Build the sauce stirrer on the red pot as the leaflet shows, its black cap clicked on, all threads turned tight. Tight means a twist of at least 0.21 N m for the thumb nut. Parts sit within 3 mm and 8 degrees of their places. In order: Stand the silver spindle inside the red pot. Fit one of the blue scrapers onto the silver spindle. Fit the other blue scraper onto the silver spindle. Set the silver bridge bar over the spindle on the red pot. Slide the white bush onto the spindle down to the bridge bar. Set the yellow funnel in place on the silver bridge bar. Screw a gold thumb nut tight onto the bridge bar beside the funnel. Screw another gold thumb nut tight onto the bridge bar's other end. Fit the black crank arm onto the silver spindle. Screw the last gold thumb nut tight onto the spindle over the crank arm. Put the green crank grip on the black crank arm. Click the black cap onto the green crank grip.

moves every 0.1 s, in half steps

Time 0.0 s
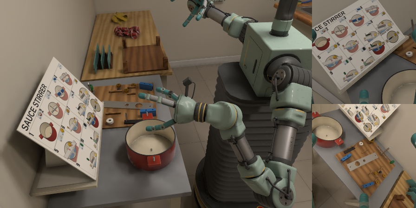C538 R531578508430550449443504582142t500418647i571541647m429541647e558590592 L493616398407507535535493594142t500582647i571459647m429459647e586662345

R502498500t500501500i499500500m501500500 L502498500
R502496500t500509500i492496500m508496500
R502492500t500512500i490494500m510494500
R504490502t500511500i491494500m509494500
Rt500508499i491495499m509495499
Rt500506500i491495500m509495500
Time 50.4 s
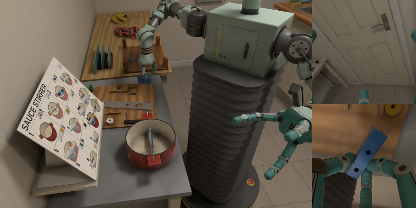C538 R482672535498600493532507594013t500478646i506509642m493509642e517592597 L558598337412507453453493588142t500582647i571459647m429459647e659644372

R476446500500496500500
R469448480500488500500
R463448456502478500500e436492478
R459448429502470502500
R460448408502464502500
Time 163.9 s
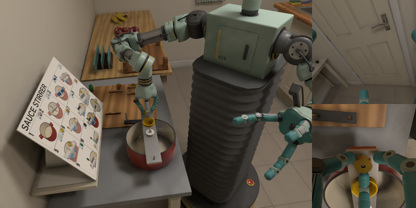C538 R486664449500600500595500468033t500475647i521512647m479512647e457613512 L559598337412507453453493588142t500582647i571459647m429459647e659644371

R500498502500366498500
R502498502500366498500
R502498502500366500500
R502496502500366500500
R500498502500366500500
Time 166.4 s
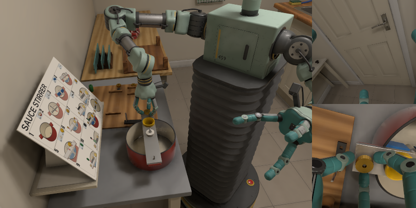C538 R486664449500600500481500402033t500475647i521512647m479512647e455579507 L559598337412507453453493588142t500582647i571459647m429459647e659644371

Rt500505500i496497500m504498500
R500498502t500506500i495497500m504497500
Rt500506500m504497500
Rt500506500i495497500m501500500
Rt500503498i496497498m504498498
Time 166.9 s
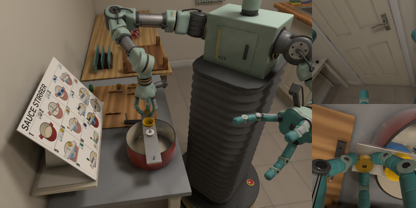C538 R486664449500600500482500402025t500481648i518510647m481511647e455579507 L559598337412507453453493588142t500582647i571459647m429459647e659644371

Rt500508496i489494495m511494495
Rt500512493i484491490m517490491
Rt500513494i483490490m517490491
hold
Ri483491491
Rm516490491
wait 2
R502496502500546500500
R502498502500590500500
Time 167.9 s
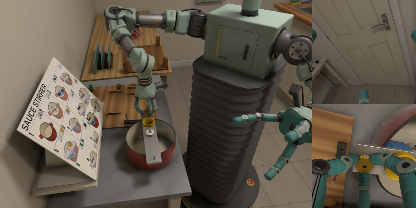C538 R486664449500600500469500405022t500482646i516509647m483510646e455580507 L559598337412507453453493588142t500582647i571459647m429459647e659644371

R500498502500624500500
R500496502500632500500
R500496502500634500500
R500498504500634500500
R500498504500634500500
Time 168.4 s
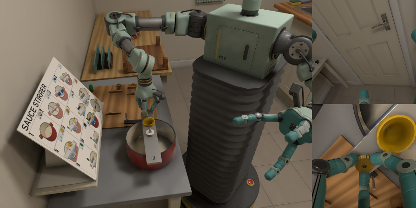C538 R486665449500600500403500474022t500482646i517509647m483510646e454586509 L559598337412507453453493588142t500582647i571459647m429459647e659644371

R500498504500634500500
R500496504500634500500
R500496504500634500500
R502498504500634500500i482493491m515490492
R502498504500634500500
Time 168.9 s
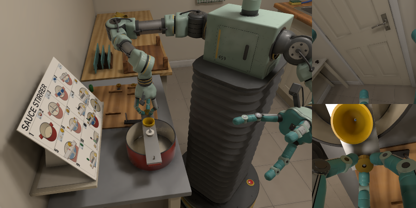C538 R486665448500600500420500560022t500482647i517509647m483510646e454593510 L559598337412507453453493588142t500582647i571459647m429459647e659644371

R502498504500634500500
R502498506500634500500e502526502
R502498506500634500500
R502498506502634500500
R502498506502634500500
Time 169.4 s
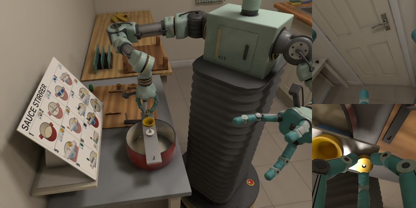C538 R486665449500600500519500598022t500481647i516509646m483509646e455599512 L559598337412507453453493588142t500582647i571459647m429459647e659644371

R502498504502634500500
R504498504500634500500
R504498504500634500500
R504498504500634500500
R504498504500634500500
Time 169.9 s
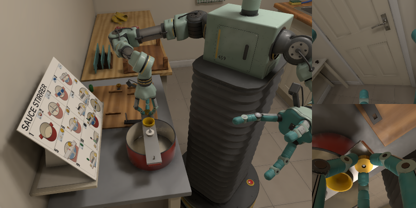C538 R486665449500600500594500535022t500481647i516509646m482509646e456607512 L558598337412507453453493588142t500582647i571459647m429459647e659644371

R504498504500634500500
R504498502500634500500
R502498502500634500500
R502498502500634500500i484491491m517492491
R502498502500632500500
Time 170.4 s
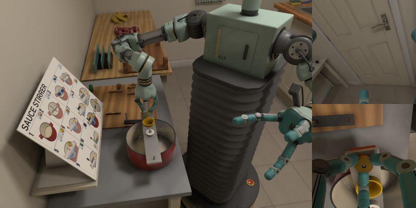C538 R486665449500600500579500439022t500482647i516509646m482509646e458615512 L559598337412507453453493588142t500582647i571459647m429459647e659644371

R502498502500626500500t500510496i488493494m513494494
R502498502500588500500t500503498i496498498m504497498
R502498502500546500500t500499500i500501500m499500500
Rt500498500i501501500m498500500
Rt500497500i502502500m497501500
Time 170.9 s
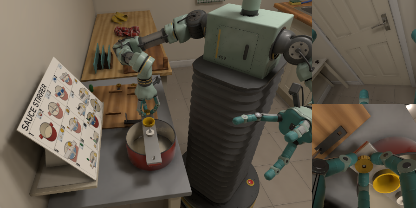C538 R486665449500600500541500409026t500479647i518510647m480511647e459620512 L559598337412507453453493588142t500582647i571459647m429459647e659644371

Rt500496500i503502500m497501500
hold
Rm499500500
R500496502500492500500
R500496502500454500500i501500500m501501500
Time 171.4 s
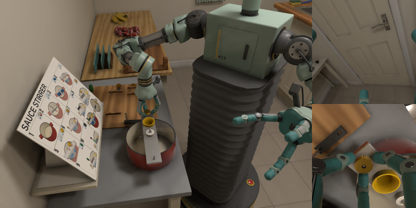C538 R486665449500600501544500410032t500476647i520512647m478511647e459619512 L559598337412507453453493588142t500582647i571459647m429459647e659644371

R500496502500410500500m501501500
R500498502498378500500
R502498502500366500500
R502498502500364500500
R500496502500364500500
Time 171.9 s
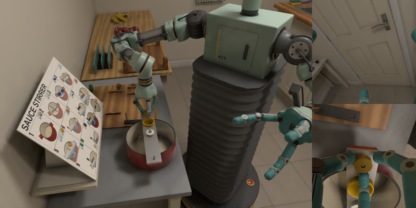C538 R486665449500600501595500470033t500476647i521512647m479512647e457612512 L559598337412507453453493588142t500582647i571459647m429459647e659644371

R500498502500364498500
R500498502500364498500
R502498502500362500500
R502496502500362500500
R502496502500362500500
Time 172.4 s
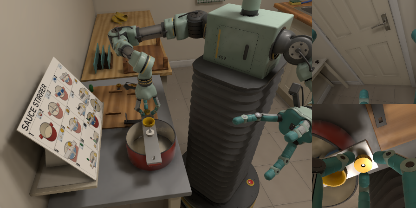C538 R486665449500600501567500574033t500476647i521512647m479512647e455604512 L559598337412507453453493588142t500582647i571459647m429459647e659644371

R500498502500364500500
R500498502500364500500
R500498502498364500500
R502496502500364500500
R502498502500364500500
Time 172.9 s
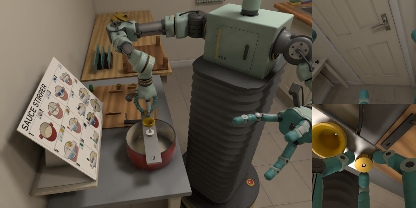C538 R486665449499600500470500596033t500476647i521512647m479512647e455597511 L559598337412507453453493588142t500582647i571459647m429459647e659644371

R502498502500364500500
R500498502500362498500
R500496502500362498500
R500496502500362500500
R502498502500364500500
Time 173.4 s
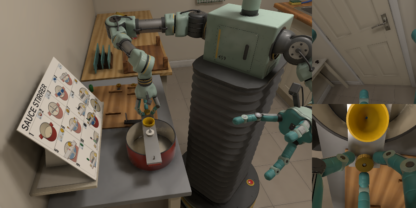C538 R486665449500600500403500523033t500476647i521512647m479512647e454591510 L559598337412507453453493588142t500582647i571459647m429459647e659644371

R502498502500364500500
R500498502500364500500
R500498502500364500500
R500498502500364500500e501464490
R500498502500362500500
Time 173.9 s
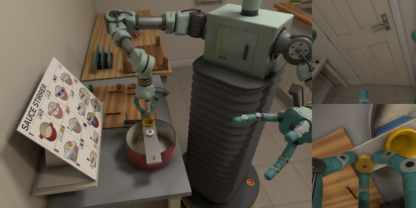C538 R486665449500600500431500428033t500476647i521512647m479512647e455584508 L559598337412507453453493588142t500582647i571459647m429459647e659644371

R500496502500362500500
R502496502500370500500
R502498502500410500500
R502498502500454500500
hold
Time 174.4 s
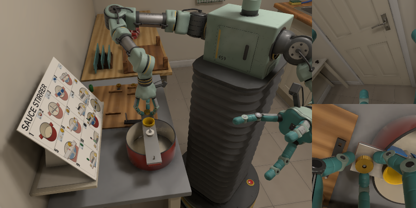C538 R486665449500600500495500400033t500476647i521512647m479512647e455578506 L559598337412507453453493588142t500582647i571459647m429459647e659644371

Rt500505500i496498500m504498500
Ri495497500m505497500
Rt500505500i495497500
Rt500505500i495497500m501499500
Rt500503499i496498498m504497498
Rt500507496i490494494m511494494
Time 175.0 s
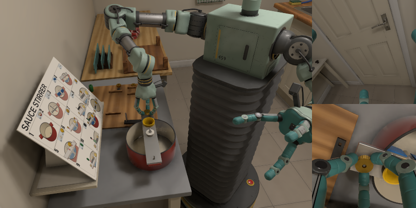C538 R486664449500600500495500400024t500481647i517510648m481511647e455578506 L559598337412507453453493588142t500582647i571459647m429459647e659644371

Rt500509495i487493493m514492493
hold
hold
hold
R500498502500546500500
R500498502500592500500
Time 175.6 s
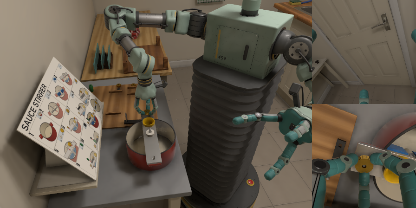C538 R486665449500600500482500402022t500481646i517509647m483510646e455579506 L559598337412507453453493588142t500582647i571459647m429459647e659644371

R500498502500626500500
R500498502500634500500
R500498504500636500500t500510496i486493493m513491494
R500496504500636500500t500511495i484492492m514490493
R502498504500636500500t500513494i482492490m516490491
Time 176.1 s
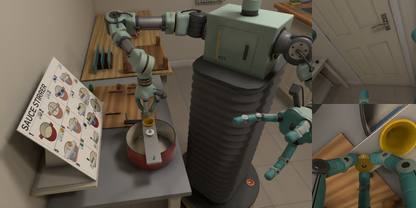C538 R486665449500600500407500463022t500481646i517509647m483510647e454585508 L559598337412507453453493588142t500582647i571459647m429459647e659644371

R502498504500638500500
R502498504500638500500
R500496504500638500500
R502498504500636500500
R502498504500636502500
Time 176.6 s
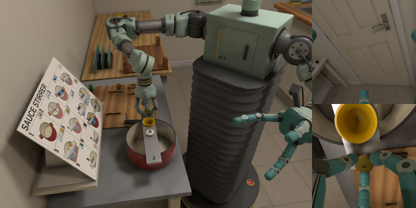C538 R486665449500600500421500562022t500482646i517509647m484510646e454592510 L559598337412507453453493588142t500582647i571459647m429459647e659644371

R502498504500636502500m515489492
R502498504500636500500
R502498504500636500500e502528502
R502496504500636500500
R502496504500638500500
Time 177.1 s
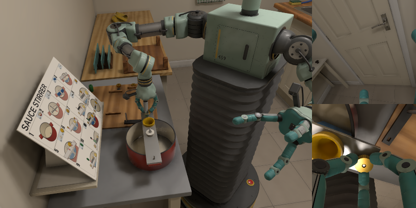C538 R486665449500600500502500600022t500481646i517509646m483509646e455599511 L559598337412507453453493588142t500582647i571459647m429459647e659644371

R502498504500638500500
R502498504500636500500
R502498504500636500500
R504498504500636500500
R504498504500636500500
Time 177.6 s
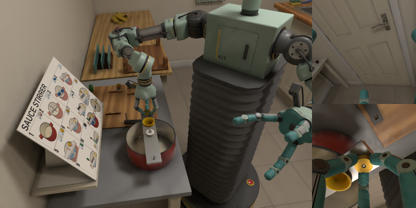C538 R486665449500600500592500540022t500481646i516509646m483509647e456606512 L559598337412507453453493588142t500582647i571459647m429459647e659644371

R502498504500636500500i483493491m516491491
R502498502500636500500
R502498502500636500500
R502498502500636500500
R502496502500638500500
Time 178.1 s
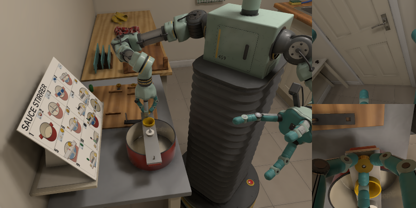C538 R486665449500600500581500442022t500482646i516509646m482510647e458614513 L559598337412507453453493588142t500582647i571459647m429459647e659644371

R502496502500630500500t500510496i488494494m513493494
R502498502500592500500t500503499i496498498m505497498
Rt500499500i501500500m499500500
Rt500498500i501501500m498501500
Rt500497500i502502500m497501500
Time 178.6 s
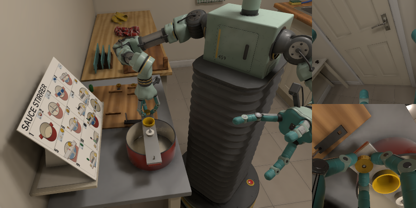C538 R486665449500600500543500410026t500479647i518510647m481511647e459619512 L559598337412507453453493588142t500582647i571459647m429459647e659644371

Rt500497500i502502500m497501500
hold
Rt500498500i502501500
R500496502500492500500
R500496502500454500500m500500499
R500496502500410500500
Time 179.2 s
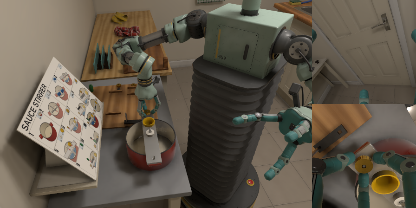C538 R486665449500600500549500413032t500476647i520512647m478512647e459619512 L559598337412507453453493588142t500582647i571459647m429459647e659644371

R500498502500378500500i501500500
R502498502500366500500
R502498502500364500500
R502498502500364500500
R500498502500364500500
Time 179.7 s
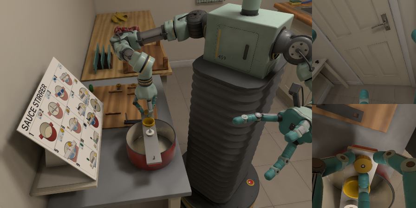C538 R486665449500600501600500492033t500476647i521512647m478512646e457610512 L559598337412507453453493588142t500582647i571459647m429459647e659644371

R500498502500364500500
R500496502500364498500
R502496502500364498500
R502496502500362500500
R502498502500362500500
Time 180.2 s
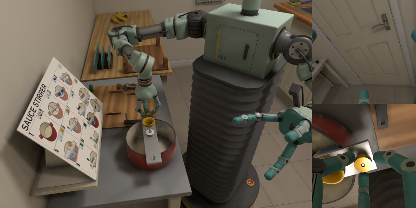C538 R486665449500600501558500582033t500476647i521512647m478512646e455603512 L559598337412507453453493588142t500582647i571459647m429459647e659644371

R500498502500362500500
R500498502500364500500
R500498502498364500500
R502498502498364500500
R502498502500364500500
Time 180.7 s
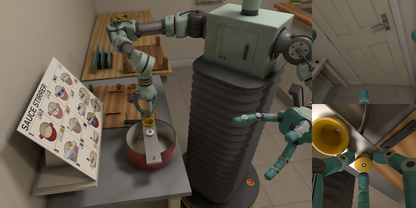C538 R486665449499600500459500591033t500476647i521512647m478512646e455596511 L559598337412507453453493588142t500582647i571459647m429459647e659644371

R500496502500364500500
R500496502500364500500
R500496502500362500500
R502498502500362500500
R500498502500362500500
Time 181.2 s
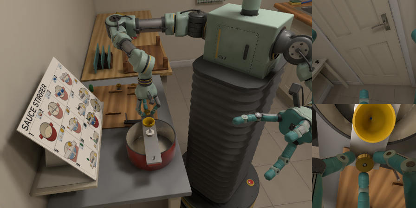C538 R486665449500600500402500521033t500476647i521512647m478512646e454589510 L559598337412507453453493588142t500582647i571459647m429459647e659644371

R500498502500364500500e501466490
R500498502500364500500
R502498502500364500500
R502498502500364500500
R502496502500364500500
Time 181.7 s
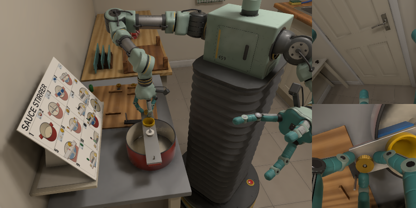C538 R486665449500600499432500427033t500476647i521512647m478512646e455582508 L559598337412507453453493588142t500582647i571459647m429459647e659644371

R500496502500370500500
R500498502500408500500
hold
hold
R502496502500498500500t500504500i496498500m503499500
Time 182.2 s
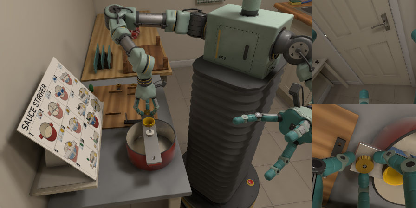C538 R486665449500600500497500400033t500476647i521512647m478512646e455579506 L559598337412507453453493588142t500582647i571459647m429459647e659644371

Rt500505500m504499500
Rt500505500i496498500
R500498502t500505500i495497500m504498500
Rt500503500m499500500
Rt500504498i494497497m505497498
Rt500509495i489494493m511493494
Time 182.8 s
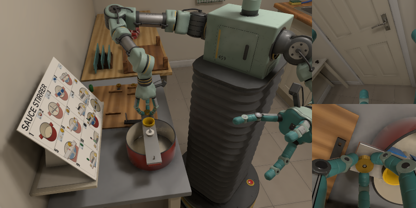C538 R486665449501600500497500400024t500481647i517510647m481511647e455578506 L559598337412507453453493588142t500582647i571459647m429459647e659644371

Ri488493493m512493494
hold
hold
R502498502500546500500
R500498502500592500500
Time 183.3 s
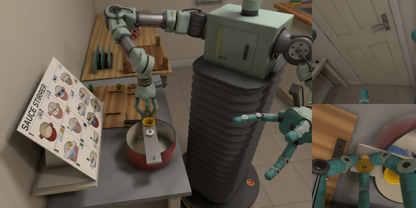C538 R486665449500600500483500401023t500482646i517509646m482511646e455579506 L559598337412507453453493588142t500582647i571459647m429459647e659644371

R500498502500626500500
R500498502500636500500t500509496
R500498502500638500500t500510495i486494493m512492494
R500498502500638500500t500512495i484493492m513491494
R500498502500636500500t500512494i483493491m514491493
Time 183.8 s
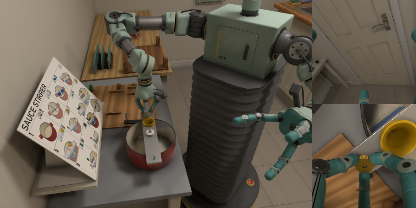C538 R486665449500600500407500462022t500482646i517509646m483510646e454586509 L559598337412507453453493588142t500582647i571459647m429459647e659644371

R500498504500636500500
R500498504500638500500e500526502
R500498504500638500500
R500498504500638500500
R500498506500636500500
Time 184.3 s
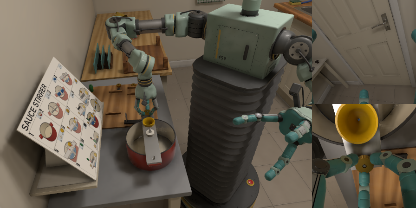C538 R486665448500600500421500561022t500482646i517509646m483510646e454592510 L559598337412507453453493588142t500582647i571459647m429459647e659644371

R500498506500636500500
R502498506500636500500
R502498506502638500500
R502498506502638500500
R502498506502638500500
